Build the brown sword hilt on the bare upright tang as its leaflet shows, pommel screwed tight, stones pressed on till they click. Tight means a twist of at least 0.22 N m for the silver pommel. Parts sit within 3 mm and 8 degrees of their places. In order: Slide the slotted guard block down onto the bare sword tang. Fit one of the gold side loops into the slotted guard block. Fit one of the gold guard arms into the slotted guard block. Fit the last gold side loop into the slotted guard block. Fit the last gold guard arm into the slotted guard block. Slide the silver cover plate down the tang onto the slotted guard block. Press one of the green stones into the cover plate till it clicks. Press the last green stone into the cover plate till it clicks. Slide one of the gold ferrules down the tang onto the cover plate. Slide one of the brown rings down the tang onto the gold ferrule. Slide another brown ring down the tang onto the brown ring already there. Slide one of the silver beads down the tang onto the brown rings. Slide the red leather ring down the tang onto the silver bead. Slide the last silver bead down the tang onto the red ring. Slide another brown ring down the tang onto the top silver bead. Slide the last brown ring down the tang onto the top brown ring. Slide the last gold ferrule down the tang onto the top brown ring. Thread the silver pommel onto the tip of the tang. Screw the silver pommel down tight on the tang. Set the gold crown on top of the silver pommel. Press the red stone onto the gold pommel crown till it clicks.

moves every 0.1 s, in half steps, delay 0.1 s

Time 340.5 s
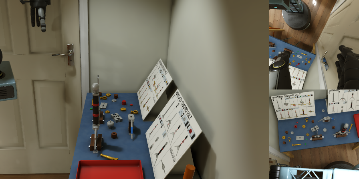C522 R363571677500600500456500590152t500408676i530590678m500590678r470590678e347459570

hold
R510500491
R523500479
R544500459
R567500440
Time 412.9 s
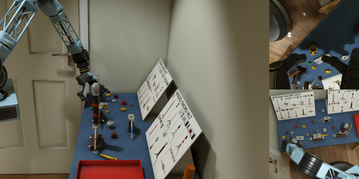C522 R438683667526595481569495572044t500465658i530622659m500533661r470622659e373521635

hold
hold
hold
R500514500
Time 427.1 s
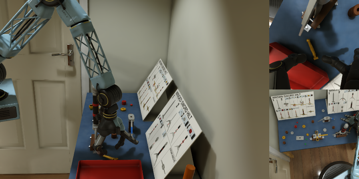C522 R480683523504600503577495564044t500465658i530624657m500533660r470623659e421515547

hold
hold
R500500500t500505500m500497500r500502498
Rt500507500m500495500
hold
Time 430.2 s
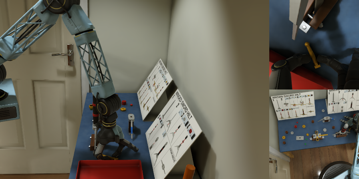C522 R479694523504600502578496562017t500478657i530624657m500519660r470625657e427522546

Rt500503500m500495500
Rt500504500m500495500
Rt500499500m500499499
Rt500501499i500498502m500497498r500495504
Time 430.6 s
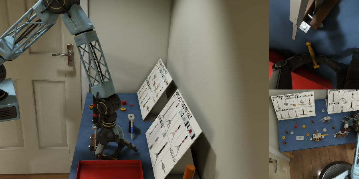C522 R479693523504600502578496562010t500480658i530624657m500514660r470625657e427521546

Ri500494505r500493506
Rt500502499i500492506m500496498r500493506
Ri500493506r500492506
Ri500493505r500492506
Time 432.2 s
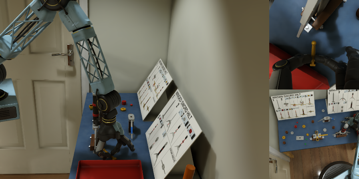C522 R479689524504600503571495570006t500482657i530606670m500511659r470606671e424518545

R524484529500426500500
R534486526500420500500t500503499m500497499
R543494523500418500500
R553500519500418500500e519522479
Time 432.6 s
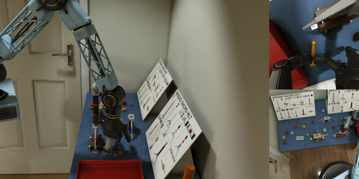C522 R484686529502600504527496596005t500482657i530606671m500511659r470606671e423518542

R555508515500424500500e525530478
R553514513502432500500e527534476
R545514509502446500500e525532478
R534516506500460498500
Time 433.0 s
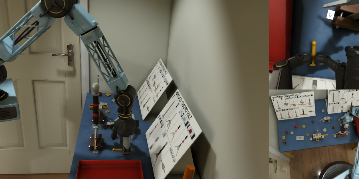C522 R495687533499600504472496596005t500482657i530605671m500511660r470606671e428523537

R520516505500474498500
R510518503
R504518500500498498500
R500518500
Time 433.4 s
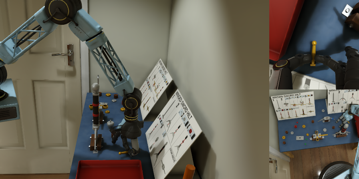C522 R500691534498600504452496588005t500482657i530605671m500511660r470606671e432528535

R498512500m500495498
R498506500500500500500
hold
hold
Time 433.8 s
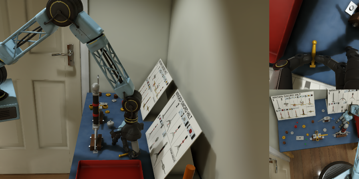C522 R500693534499600504452496588005t500483657i530606671m500511660r470606671e433530534

hold
R498504500498500500500t500501500m500498499
Rt500500499m500500501
Rt500499500m500501500
hold
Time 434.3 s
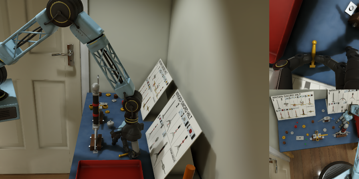C522 R500693534498600505452495588006t500482657i530606671m500511660r470606671e433530534

Rt500498500m500502500
Rt500498500m500502500
Rt500494500i500501499m500507500r500501499
Rt500491500i500510493m500511500r500507496
Rt500493500i500514490r500512491
Rt500496500i500516488r500515489
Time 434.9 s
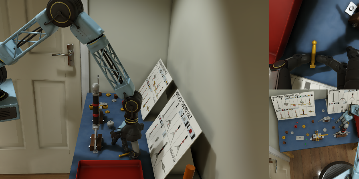C522 R500693534498600505452495588020t500476657i530611668m500519660r470610668e433530534

Rt500500501i500511491r500513490
R500498498i500506495r500508494
hold
hold
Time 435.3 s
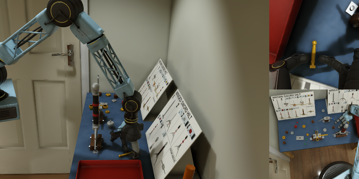C522 R500693534498600504452496588026t500474658i530624657m500523660r470624657e433530535

Rr500501499
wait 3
Re503498520
Re504498534
Re504500538
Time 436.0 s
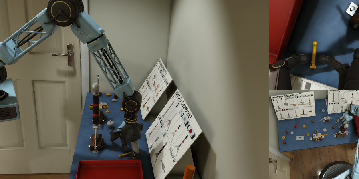C522 R500693533498600504452496588025t500474658i530625657m500523660r470625657e433530536

Re504500536
R500500500e504500534
R500498502502500496500e499496518
R500494500506502492500
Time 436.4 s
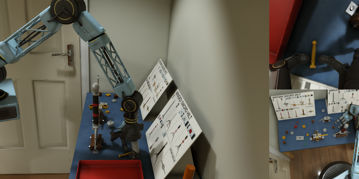C522 R500693534498600504452496588025t500474658i530625657m500523660r470625657e434530543

R500494498509504483500
R500498498511504477500
R498504498511504479500
R498506500509502483500
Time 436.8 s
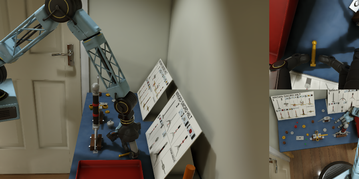C522 R500693534511599510454496589025t500474658i530625657m500523660r470625657e431527537

R500506500
R500502500504500496500
hold
hold
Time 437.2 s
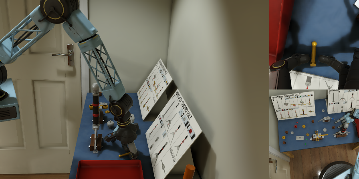C522 R500693534516598513454496589025t500475658i530625657m500523660r470625657e429526529

Rt500501500m500498500
Rt500504500m500495500
hold
Rt500504500m500495500
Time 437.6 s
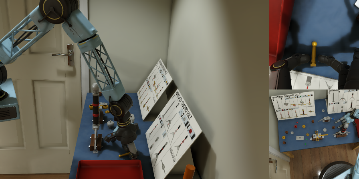C522 R500693534517598513454496589021t500476658i530625657m500521660r470625657e429526528

Rt500503500m500495500
Rt500503500m500495500
Rt500503500m500495500
Rt500504500m500495500
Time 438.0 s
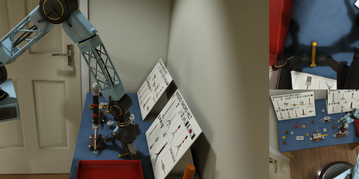C522 R500693534517598513454496589012t500480658i530625657m500515660r470625657e429526528

Rt500504500m500495500
Rt500499500m500499500
Rt500500499i500498501m500497498r500498502
Rt500502498i500494505m500495496r500493506
Ri500493506
Rt500504499i500492506m500494498r500493506
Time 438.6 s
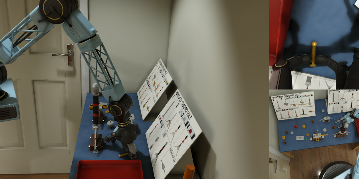C522 R500693534516598513454496589008t500481657i530623658m500512660r470624657e429526528

Ri500492506m500495498r500492506
R500494500t500503499i500492506r500492506
R500486500i500492506m500496498r500493505
R500474500i500492505r500494504
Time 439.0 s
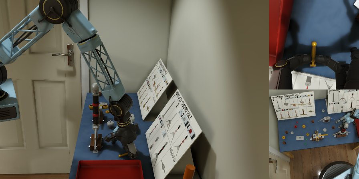C522 R500693534516598514454495589006t500482658i530616664m500511660r470614666e429526528

R498464500i500492505
R496448504500504500500
R492430508500510500500i500495503r500498501
R489404513500516500500e443436551
